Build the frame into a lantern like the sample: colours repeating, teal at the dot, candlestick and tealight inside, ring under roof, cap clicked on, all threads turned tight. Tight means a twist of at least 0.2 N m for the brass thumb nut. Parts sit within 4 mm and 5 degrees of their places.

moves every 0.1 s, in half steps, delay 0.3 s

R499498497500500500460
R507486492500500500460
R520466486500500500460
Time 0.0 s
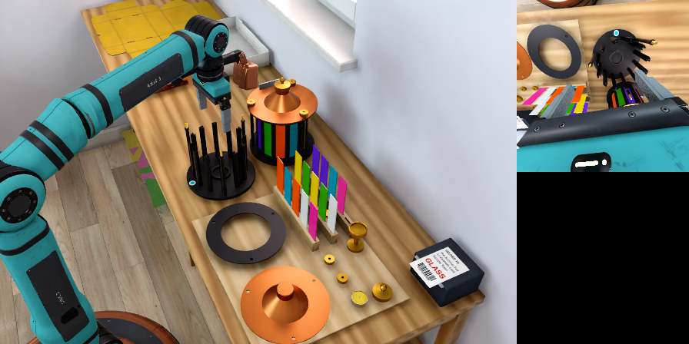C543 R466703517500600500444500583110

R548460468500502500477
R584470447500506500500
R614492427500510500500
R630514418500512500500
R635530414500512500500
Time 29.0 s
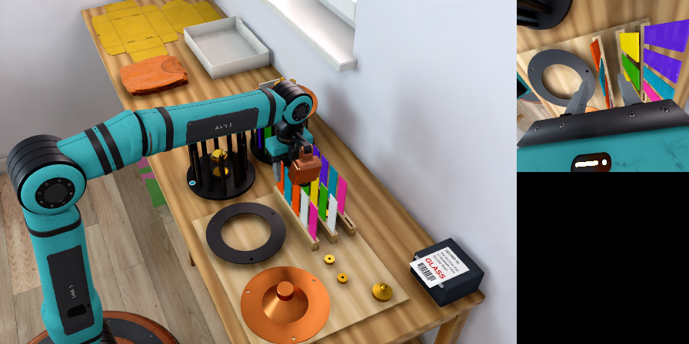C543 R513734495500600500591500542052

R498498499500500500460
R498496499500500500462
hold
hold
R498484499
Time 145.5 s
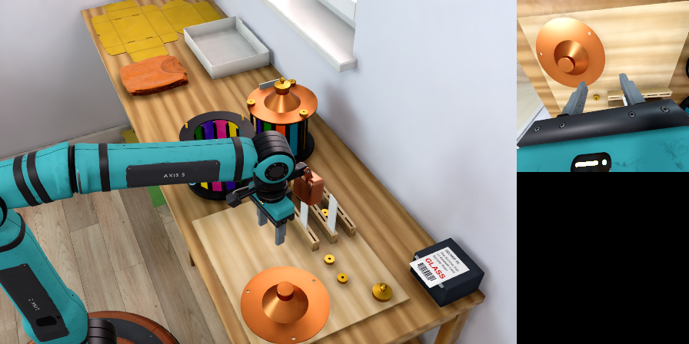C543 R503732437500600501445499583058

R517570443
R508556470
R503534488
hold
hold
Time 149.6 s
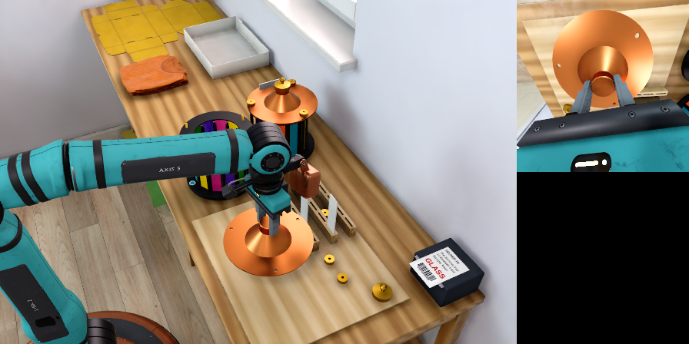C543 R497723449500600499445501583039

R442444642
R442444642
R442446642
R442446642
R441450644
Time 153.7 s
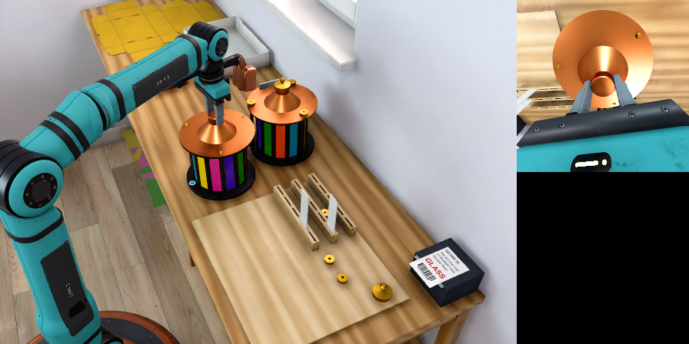C543 R465715532500600500443500582039

hold
R499498497500500500519
hold
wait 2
R499490497
R500464496
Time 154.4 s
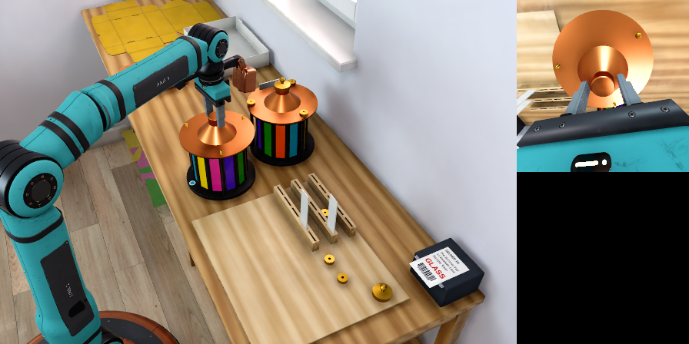C543 R465715532500600500443500582058

R511440485500496500500
R538428455500480500500
R568438421500462500500
R594464393500440500500
R607490377500424500500
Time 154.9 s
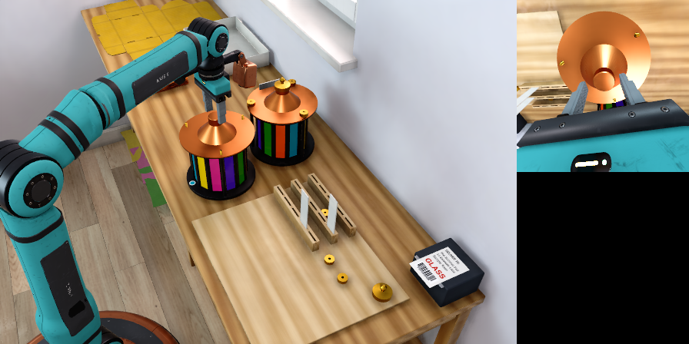C543 R466708530500600500441500581058

R611512370500412500500
R614526369500408500500
R614534369498406499500
R614538369499406497500
R614540369499406497500
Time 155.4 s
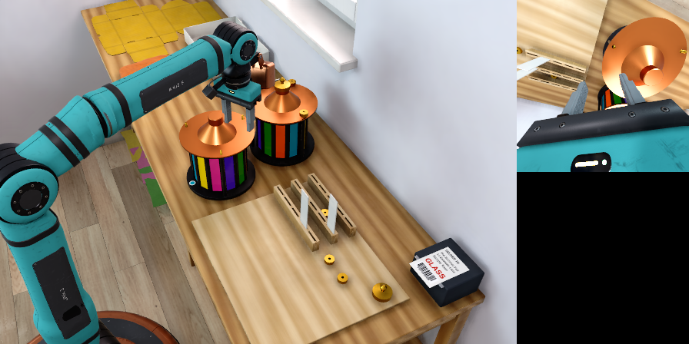C543 R487706507499600501410499543058

R612544368498406499500
R611548370498406499500
R610554372498406499500
R608560375499406497500
R606570379499406497500
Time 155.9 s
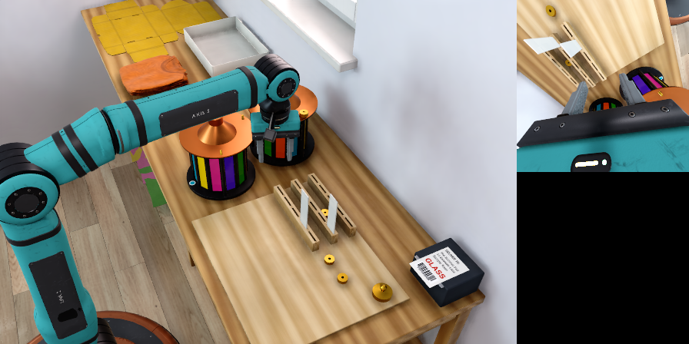C543 R509714482499600501402500480058

R600586387498406499500
R590604395498406499500
R577624410498406499500
R561638429498412499500
R539642453498426499500
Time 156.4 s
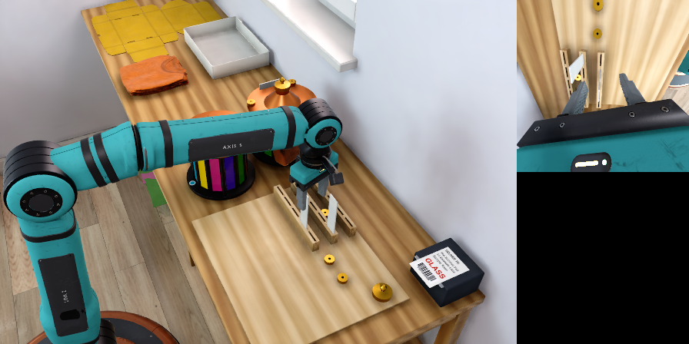C543 R530729459499600501434500425058

R522632473498446499500
R507606488499468497500
R500576496
hold
R497518501500498500500
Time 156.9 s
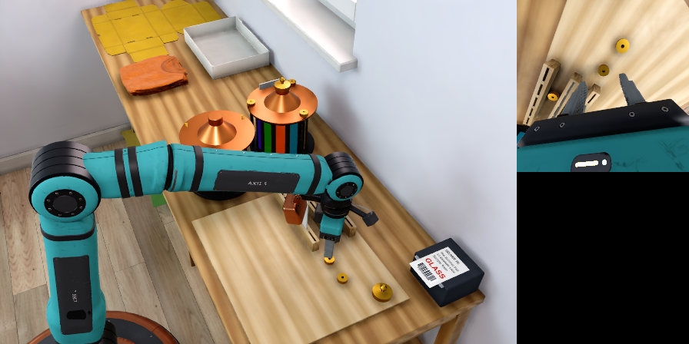C543 R538755449499600500476500403058

hold
hold
hold
hold
hold
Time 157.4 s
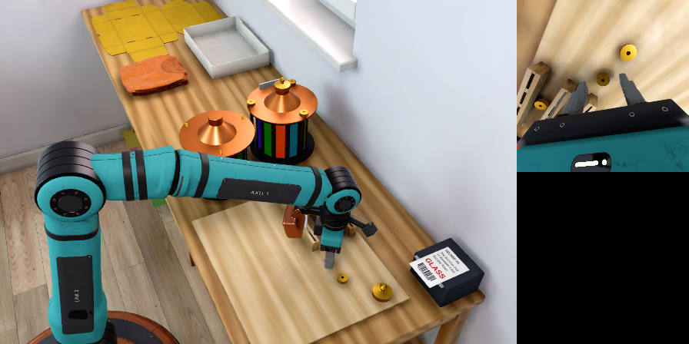C543 R538760449500600500478500402058

hold
R497498501
R496498502
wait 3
R497508501498500499480
R498518499
R498524499
R498522499500500500500
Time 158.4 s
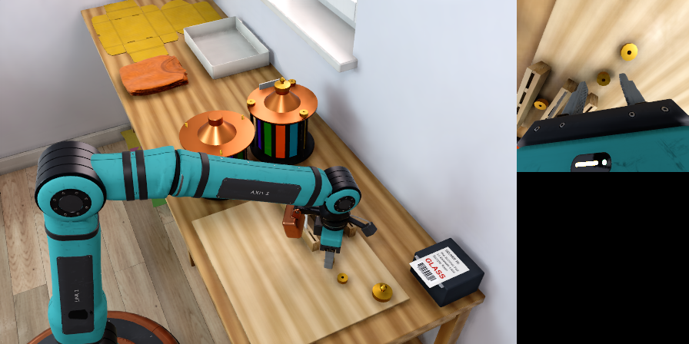C543 R538761449500600500478500402057

R497514501
hold
hold
hold
R498498499
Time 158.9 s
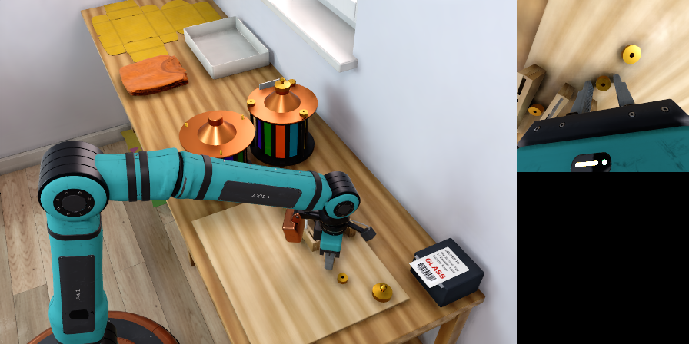C543 R538765449500600500478500402038

hold
hold
hold
R497498501500500500462
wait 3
R497484501
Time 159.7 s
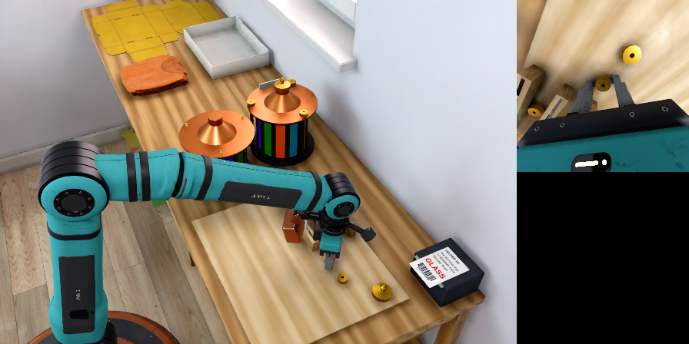C543 R538765449500600500478500402025

R497462501
R495428501500496500500
R494394503500492500500
R487370511500486500500
R474358522500478500500
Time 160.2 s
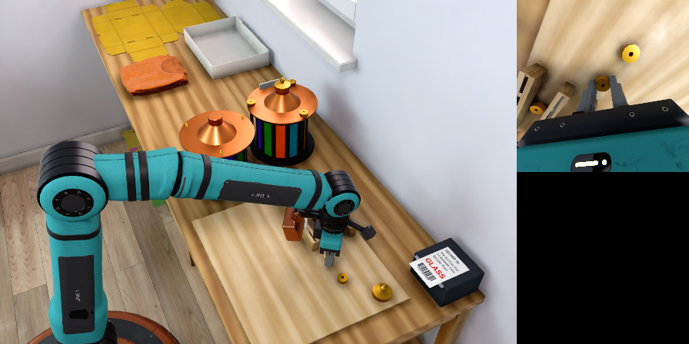C543 R538761449500600500479500402025

R457362540500472500500
R438374556500468500500
R421394573500466500500
R407414585500466500500
R398434594500466500500
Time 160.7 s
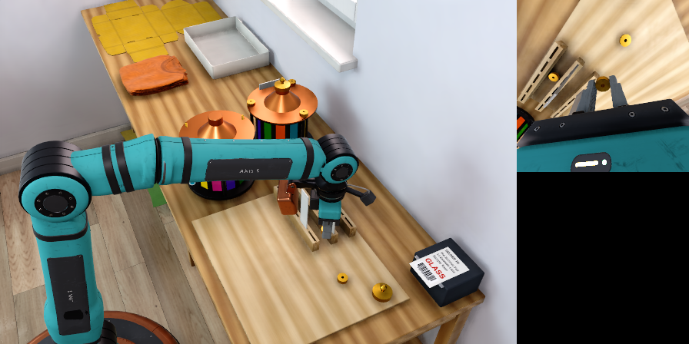C543 R533735455500600500493500400025

R392450600502466501500
R388458602502466501500
R387462604502466501500
R386464603502466501500
R386464603502466501500
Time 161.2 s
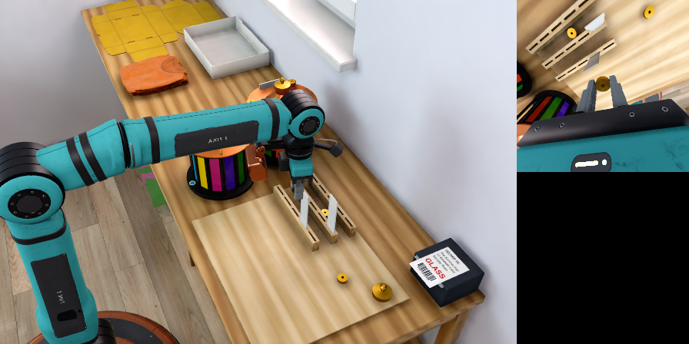C543 R514722473500600500517500401025

R387464604502466501500
R387464604502466501500
R387466604502466501500
R387466604502466501500
R387464604502466501500
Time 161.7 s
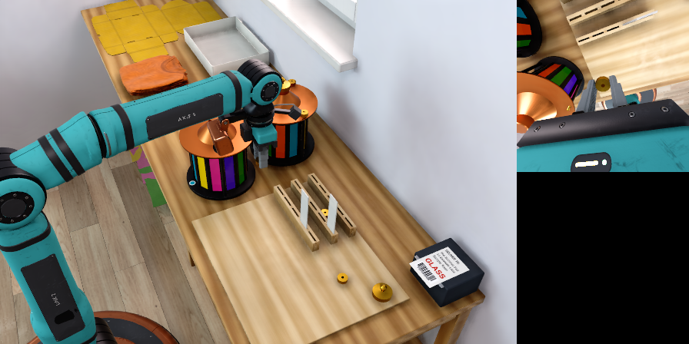C543 R492715493500600500539500408025

R387464604502466501500
R387466604502466501500
R386466605502464501500
R386470605502466501500
R385476604501466503500
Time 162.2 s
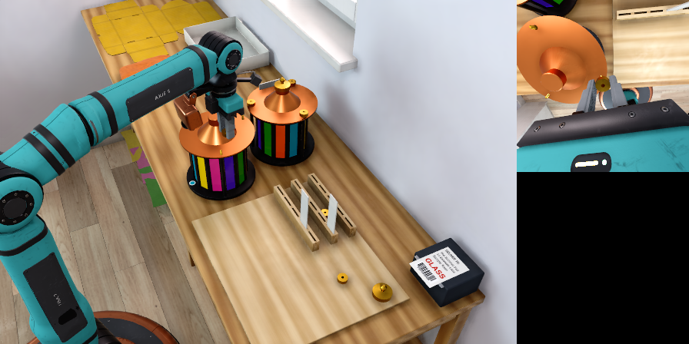C543 R470708514501600500559499419025

R392494600501470503500
R403518589501476503500
R426538568502484501500
R453546542
R475540520
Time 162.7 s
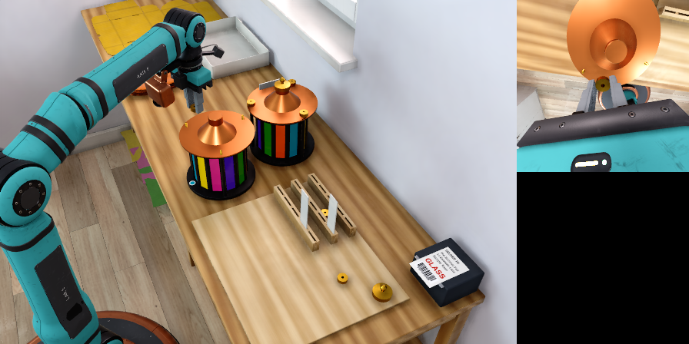C543 R448705534500600500575500434025

R490526506500498500500
hold
hold
hold
hold
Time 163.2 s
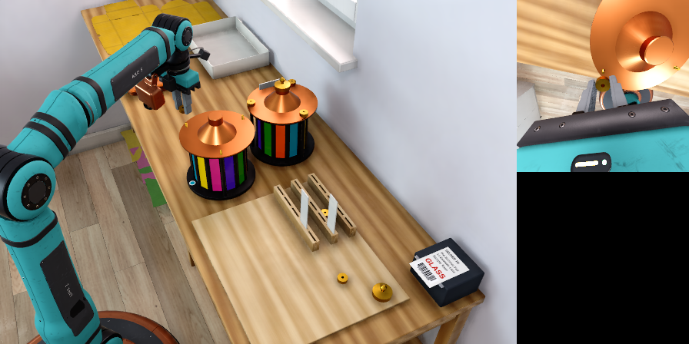C543 R442712540500600500578500437025

hold
hold
hold
R501496494
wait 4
R501516498
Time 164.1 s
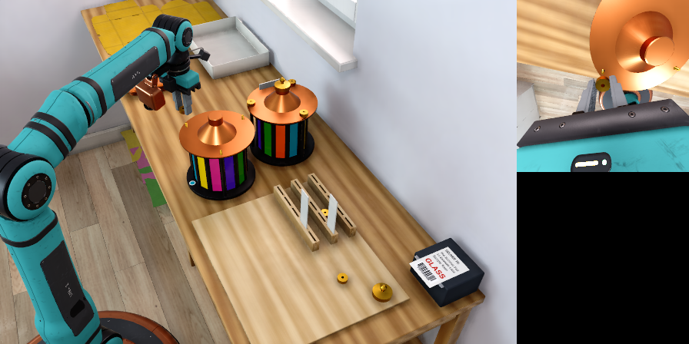C543 R443712540500600500578500437025

R500532500
R500544500
R498544499
R499536497
R499528497
hold
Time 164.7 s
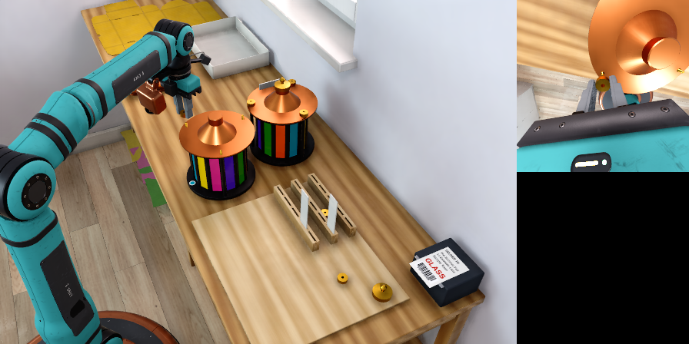C543 R443717540500600500578500437025

R499506497
hold
hold
hold
R499502497
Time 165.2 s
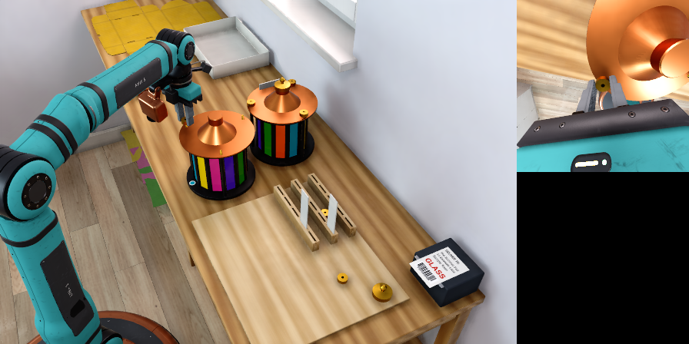C543 R443722540500600500578500437025

R499508497
R499508497
R499506497502508501500
R499502497502546501500
R500500496500588500500
R500500496500622500500
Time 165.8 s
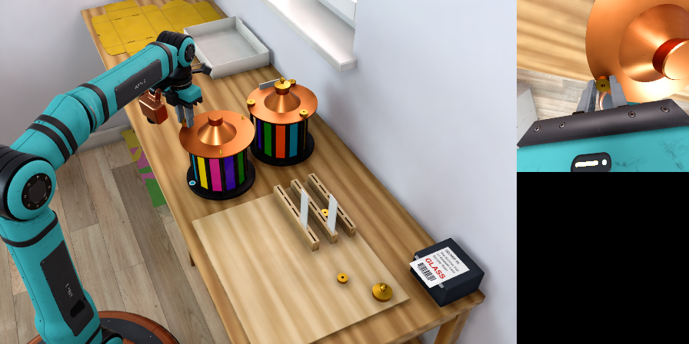C543 R443724540500600500577500437025

R500500496500638500500
R500500496500646500500
R500500496500648500500
R500500496500648500500
R500500496500648500500
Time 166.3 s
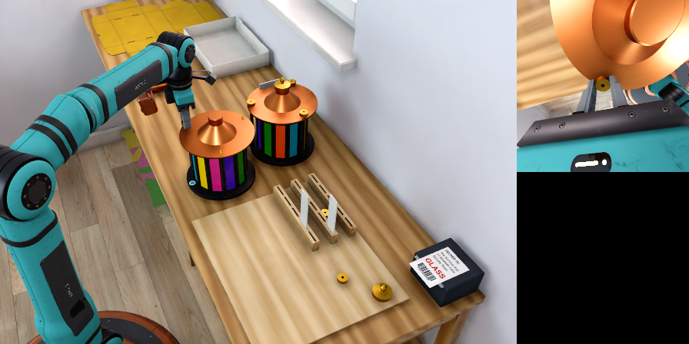C543 R443724540500600500513500401025

R499500497500648500500
R499500497500648500500
R499500497500648500500
R499500497500648500500
R499500497500648500500
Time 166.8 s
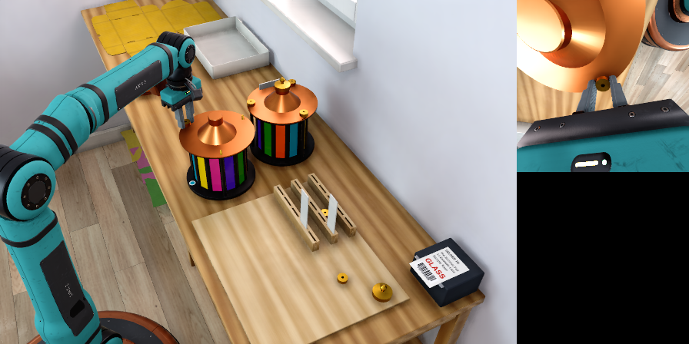C543 R443724540500600500422500437025

R499500497500648500500
R499500497501648498500
R499500497498648499500
R499500497498648499500
R499500497498648499500
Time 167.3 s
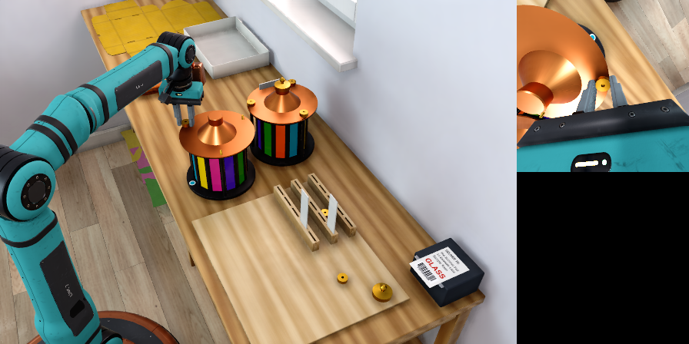C543 R442724540499600500405499533025

R499500497498648499500
R499500497498648499500
R499500497498648499500
R499500497498648499500
R499500497500648500500
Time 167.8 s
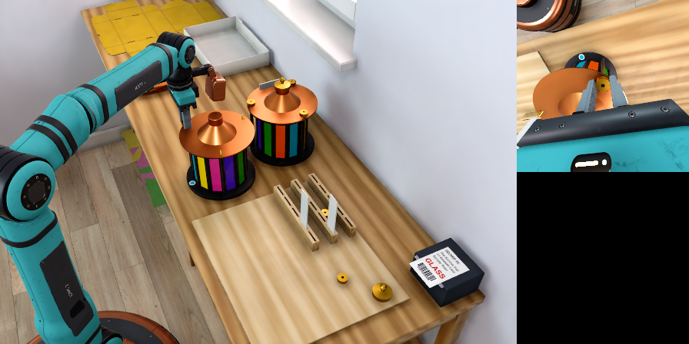C543 R442724540500600500478500597025

R499500497500648500500
R499500497500648500500
R499500497500648500500
R499500497499648502500
R499500497499648502500
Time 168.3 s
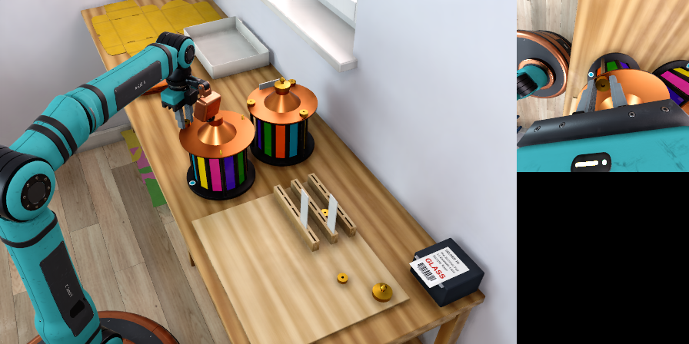C543 R442724540500600501571500570025

R500500496499628502500
R499500497499586502500
hold
R499500497
hold
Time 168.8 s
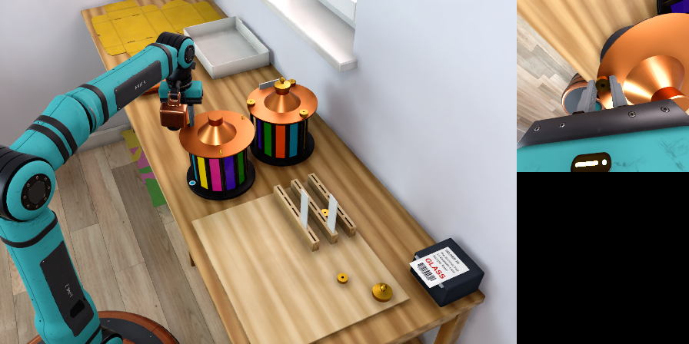C543 R442724540500600500599500487025

R499500497500502500500
hold
hold
hold
R499498497
hold
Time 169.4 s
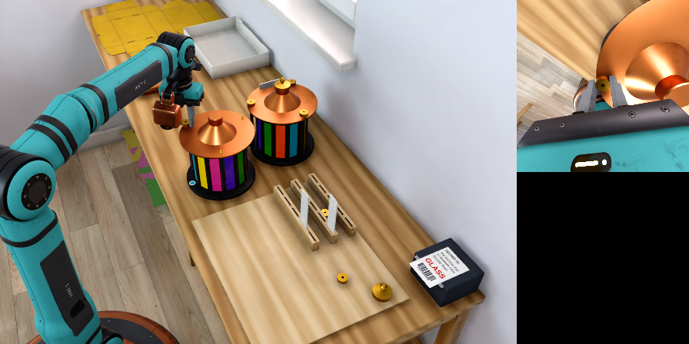C543 R442724540500600500598500479025

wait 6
R499498497500456500510
R499500497500414500500
R499500497500378500500
R499500497500362500500
R499498497500356500500
R499498497500354500500
R499498497500354500500
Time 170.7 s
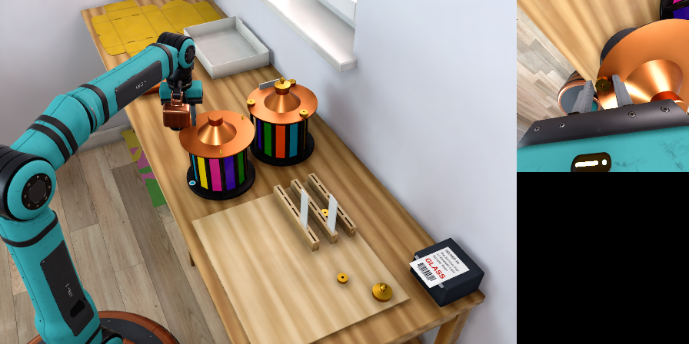C543 R443724540500600500597500524035

R499498497502352501500
R499496497502352501500
R499496497503352499500
R499496497503354499500
R500498496501354498500
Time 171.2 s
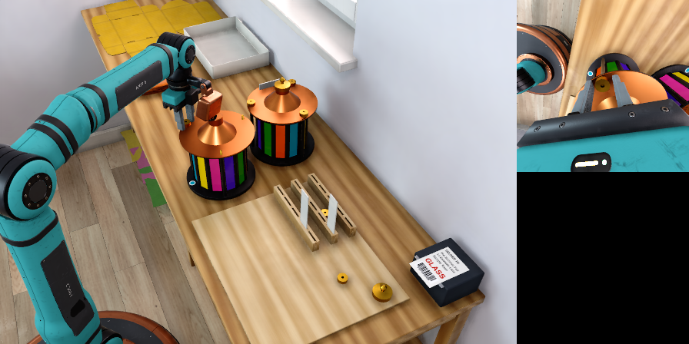C543 R442725540500600499532501595035

R500498496500354500500
R499498497500352500500
R499498497500352500500
R499496497502352501500
R499496497502354501500
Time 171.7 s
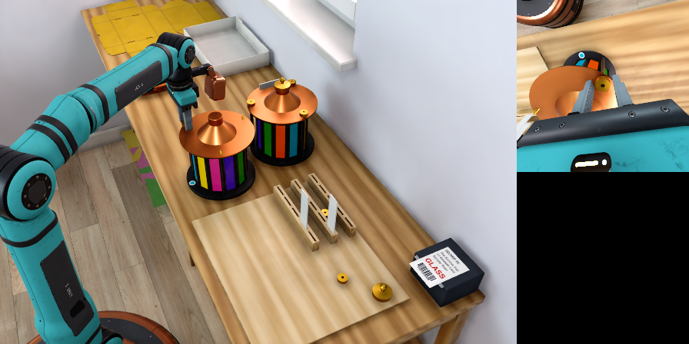C543 R443724540500600500437500577035

R499496497502354501500
R499498497500354500500
R499498497500352500500
R499498497500352500500
R499498497500352500500
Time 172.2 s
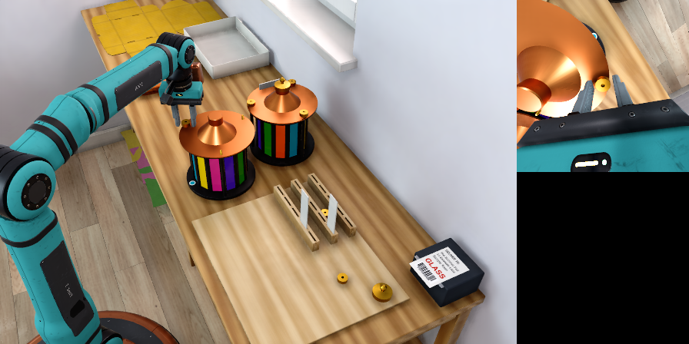C543 R442724540500600500401500487035

R499498497500354500500
R499498497500356500500
R499496497500386500500
R499496497500428500500
hold
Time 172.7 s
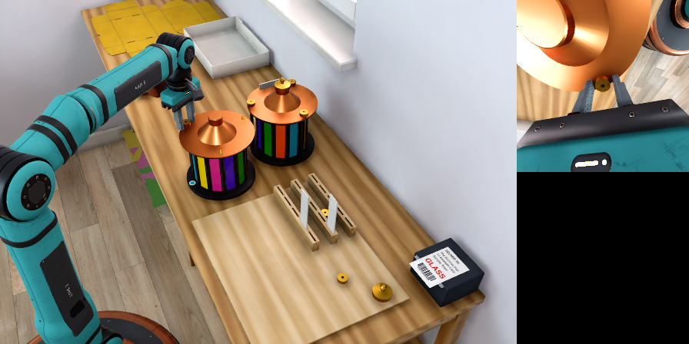C543 R442724540500600500459500409035

hold
hold
hold
R501498498500546500465
R501498498500590500500
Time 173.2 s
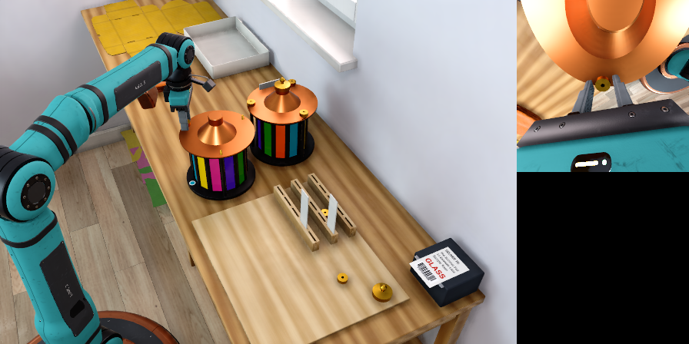C543 R442724540500600500499500400035

R499498497500626500500
R499498497500640500500
R499498497500646500500
R499498497502648501500
R499498497502648501500
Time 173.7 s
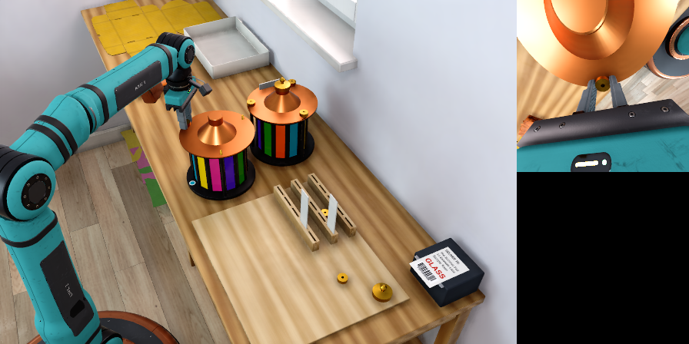C543 R442724540500600500454500411024

R499498497501648498500
R499498497500648500500
R499498497500646500500
R499498497500646500500
R499498497500646500500
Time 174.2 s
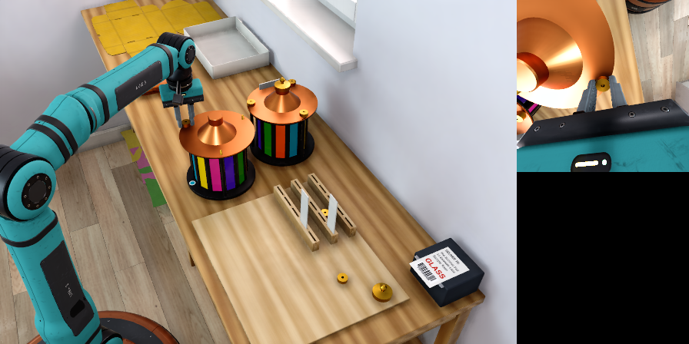C543 R442724540500600500400500492023

R499498497500648500500
R499498497500648500500
R499498497498648499500
R499498497498648499500
R499498497498646499500
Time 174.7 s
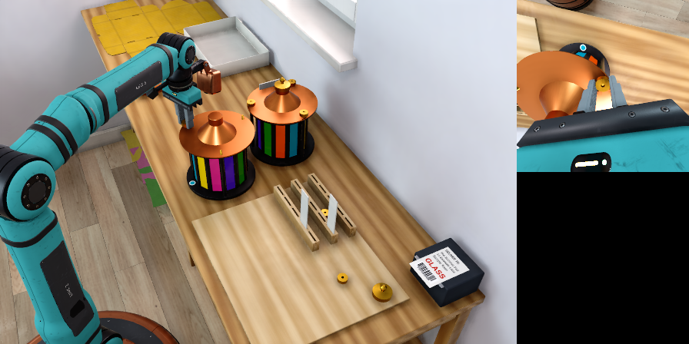C543 R442724540500600500440499580023

R499498497500646500500
R499498497500646500500
R499498497500648500500
R499498497499648502500
R499498497499648502500
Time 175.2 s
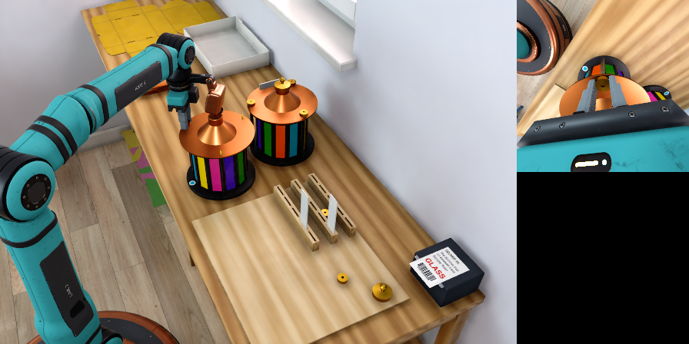C543 R443724540500600500536499593023

R499498497499648502500
R499498497499644502500
R499498497500610500500
R499498497500566500500
hold
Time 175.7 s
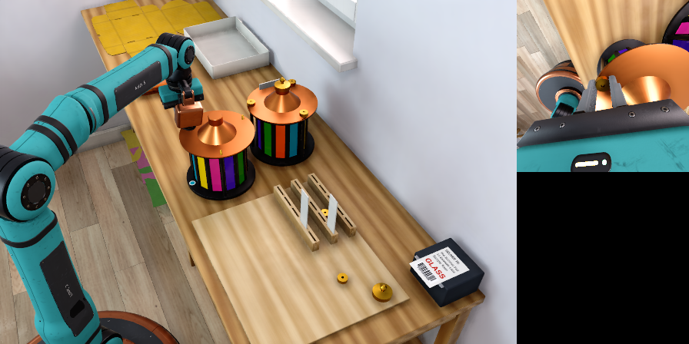C543 R442725540500600500598500518023

hold
hold
hold
R499498497500456500511
R499498497500410500500
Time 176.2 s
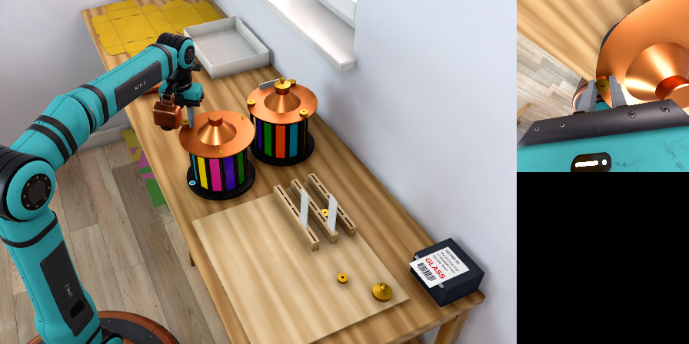C543 R442725540500600500598500480023

R499498497500374500500
R499498497500360500500
R499498497500354500500
R499498497500352500500
R499498497500352500500
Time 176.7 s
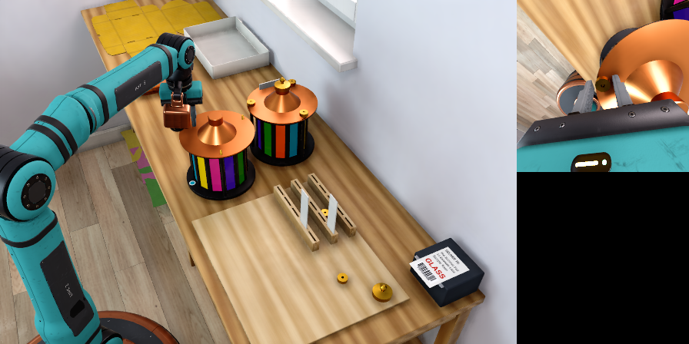C543 R442725540500600500597500526034

R499496497500352500500
R499496497500352500500
R499496497502352501500
R499498497502352501500
R499498497502352501500
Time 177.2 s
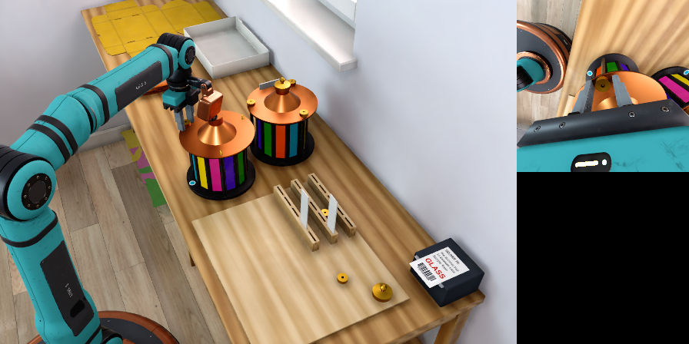C543 R442725540500600500529500596034

R499498497503352499500
R499498497501352498500
R499498497500352500500
R499498497500352500500
R501496498500352500500
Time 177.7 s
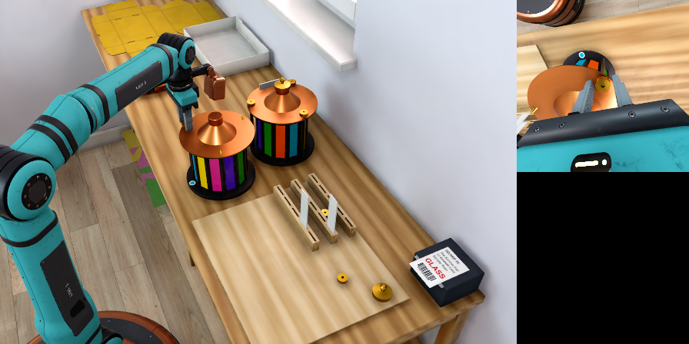C543 R442725540500600500434500575034

R501496498502352501500
R499496497502352501500
R499498497500352500500
R499498497500352500500
R499498497500352500500
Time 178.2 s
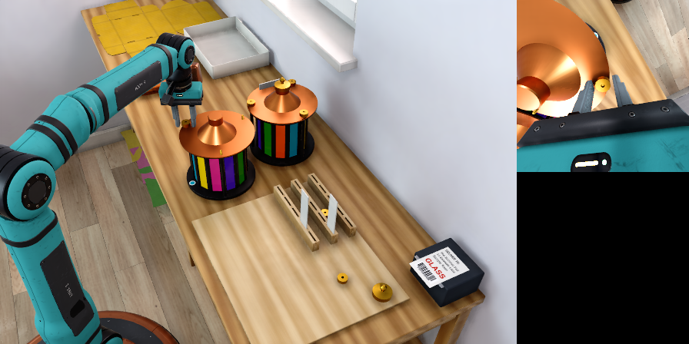C543 R443725540500600500401500483034

R499498497500356500500
R499498497500392500500
hold
hold
hold
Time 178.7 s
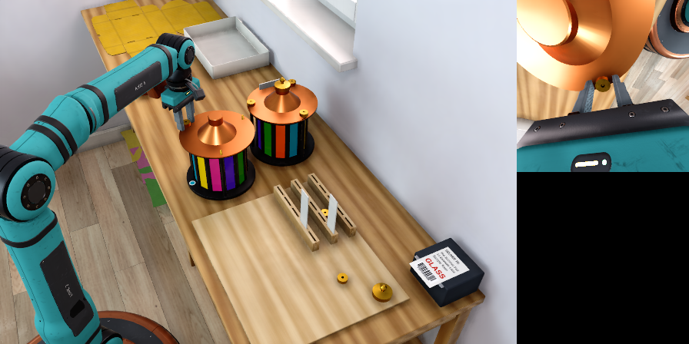C543 R442725540500600500462501408034

hold
hold
R499496497500544500466
R499496497500590500500
R499496497500626500500
